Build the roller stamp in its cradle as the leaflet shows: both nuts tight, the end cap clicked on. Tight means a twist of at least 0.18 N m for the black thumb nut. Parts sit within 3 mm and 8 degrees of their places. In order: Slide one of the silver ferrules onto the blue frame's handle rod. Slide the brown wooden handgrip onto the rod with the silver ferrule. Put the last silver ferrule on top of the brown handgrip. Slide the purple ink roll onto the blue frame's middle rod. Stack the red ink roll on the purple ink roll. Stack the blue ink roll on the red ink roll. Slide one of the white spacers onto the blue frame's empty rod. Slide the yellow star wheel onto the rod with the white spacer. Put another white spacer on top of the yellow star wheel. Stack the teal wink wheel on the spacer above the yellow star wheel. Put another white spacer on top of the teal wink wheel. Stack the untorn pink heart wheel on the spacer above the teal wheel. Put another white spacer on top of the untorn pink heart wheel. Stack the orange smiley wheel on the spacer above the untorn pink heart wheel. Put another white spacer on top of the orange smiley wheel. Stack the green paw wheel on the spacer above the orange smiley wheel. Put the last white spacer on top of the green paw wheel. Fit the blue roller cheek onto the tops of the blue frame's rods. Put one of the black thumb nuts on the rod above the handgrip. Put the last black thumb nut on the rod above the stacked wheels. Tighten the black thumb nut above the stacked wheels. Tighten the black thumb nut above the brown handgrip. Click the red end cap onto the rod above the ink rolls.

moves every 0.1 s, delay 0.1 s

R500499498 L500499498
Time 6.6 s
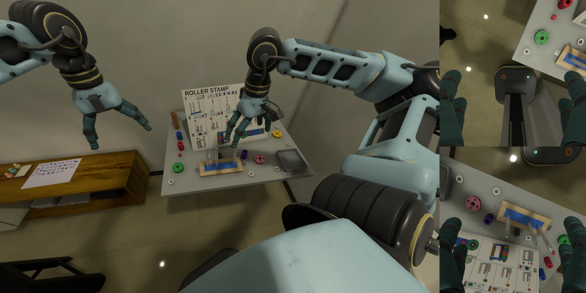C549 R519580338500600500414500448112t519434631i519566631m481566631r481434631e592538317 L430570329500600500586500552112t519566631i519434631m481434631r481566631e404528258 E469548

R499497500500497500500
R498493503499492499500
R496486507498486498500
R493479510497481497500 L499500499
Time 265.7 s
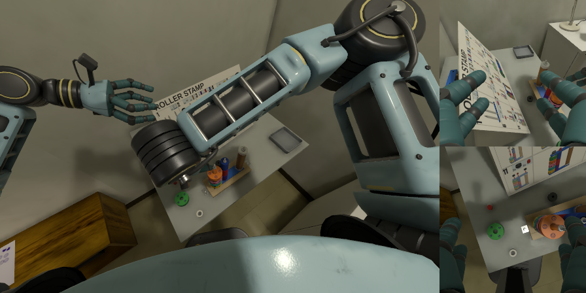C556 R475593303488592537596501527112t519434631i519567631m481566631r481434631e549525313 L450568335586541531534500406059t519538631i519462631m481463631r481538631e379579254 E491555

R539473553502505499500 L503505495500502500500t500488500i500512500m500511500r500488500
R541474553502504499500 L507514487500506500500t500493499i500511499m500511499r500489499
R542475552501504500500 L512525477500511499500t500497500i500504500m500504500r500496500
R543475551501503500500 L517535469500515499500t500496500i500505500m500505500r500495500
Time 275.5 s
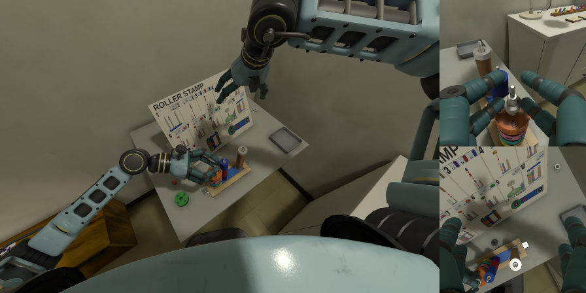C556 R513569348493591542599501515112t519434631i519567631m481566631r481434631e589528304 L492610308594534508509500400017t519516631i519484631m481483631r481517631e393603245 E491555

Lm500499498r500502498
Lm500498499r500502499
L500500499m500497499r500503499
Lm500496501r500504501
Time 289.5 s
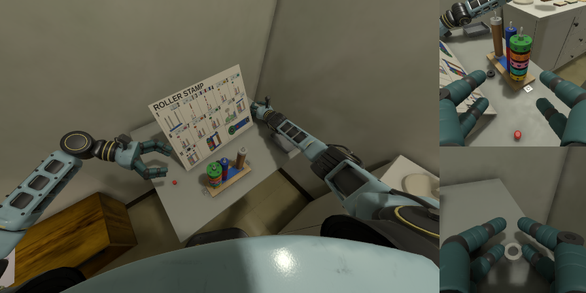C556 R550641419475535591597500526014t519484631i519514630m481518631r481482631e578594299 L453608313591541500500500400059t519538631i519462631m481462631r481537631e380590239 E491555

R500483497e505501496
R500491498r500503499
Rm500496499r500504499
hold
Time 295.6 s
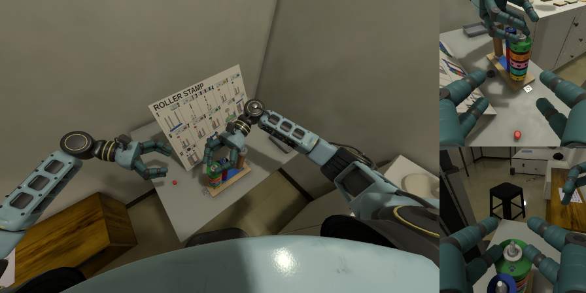C556 R492606308440534428423500564032t519476631i519524631m481521629r481479629e583593298 L453608313591541500500500400059t519538631i519462631m481462631r481537631e380590239 E491555

Rm500502501
Rr500499501
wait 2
R501487499
R501475499
R501466499
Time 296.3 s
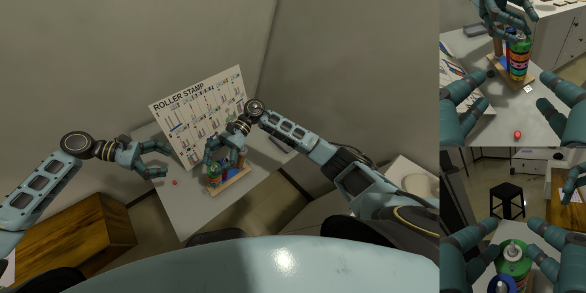C556 R492606308440534428423500564032t519476631i519524631m481524631r481476631e583593298 L453608313591541500500500400059t519538631i519462631m481462631r481537631e380590239 E491555

R500467499
R500477499
hold
hold
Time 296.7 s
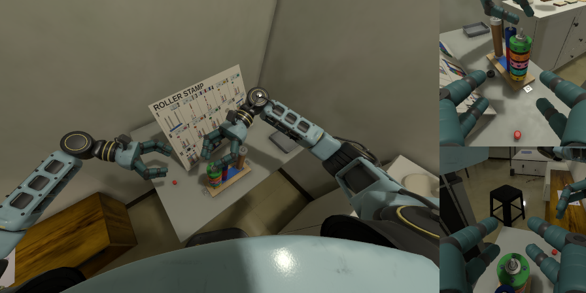C556 R492595308440535428423500564032t519476631i519524631m481524631r481476631e584590300 L453608313591541500500500400059t519538631i519462631m481462631r481537631e380590239 E491555

R501499499
hold
L501497499
L501484500
L500464500
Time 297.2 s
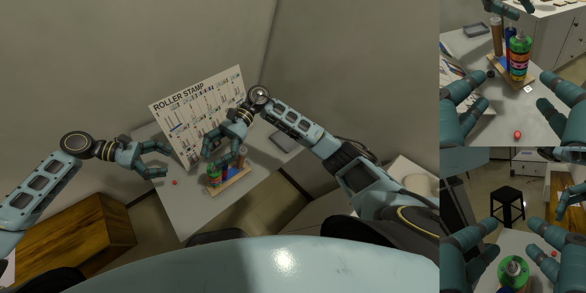C556 R492594308440534428423500564032t519476631i519524631m481524631r481476631e584590300 L453608313591541500500500400059t519538631i519462631m481462631r481537631e380590239 E491555

L500457499
L501468498
hold
hold
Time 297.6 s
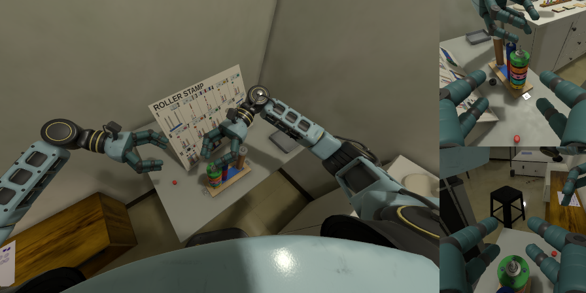C556 R492594308440534428423500564032t519476631i519524631m481524631r481476631e584590300 L453596313591541500500500400059t519538631i519462631m481462631r481537631e379587241 E491555

hold
hold
R501498499 L500498499
R501495499e501493501 L500495499e500495501
R501490499e501488501 L500490499e500490501
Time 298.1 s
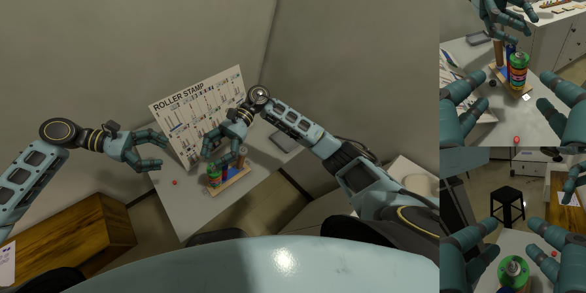C556 R492594308440534428423500564032t519476631i519524631m481524631r481476631e584590300 L453595313591541500500500400059t519538631i519462631m481462631r481537631e379586241 E491555

R501484499e500482500 L501484499e501484501
R501479499e499478500 L501478499e501479501
R500473499e499474500 L501473499e501475501
R500469499e499472501 L501469499e500472502
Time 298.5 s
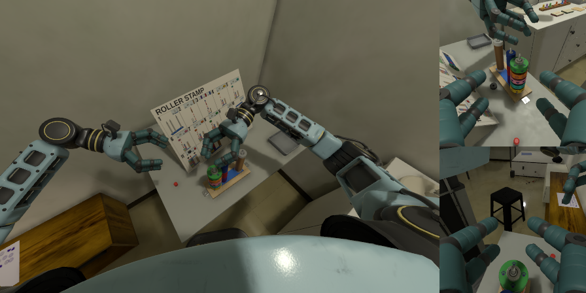C556 R492594308440534428423500564032t519476631i519524631m481524631r481476631e584591300 L453595313591541500500500400059t519538631i519462631m481462631r481537631e379588241 E491555

R500466499e499471502 L501466499e499471502
R501468499e500472501 L500468499e500472502
R501471499e500473501 L500471499e500473501
R501473499e500474500 L501473499e501475501
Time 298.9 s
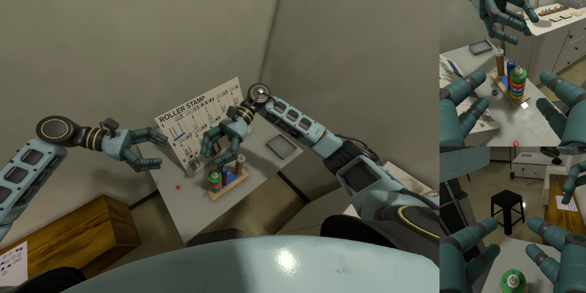C556 R492592308440534428423500564032t519476631i519524631m481524631r481476631e584590301 L453594313591541500500500400059t519538631i519462631m481462631r481537631e378587241 E491555

R501473499e499474500 L501473499e501475501
R501472499e499473500 L501472499e501474501
R501472499e499472500 L501472499e500473501
R500473499e500473500 L501473498e500473501
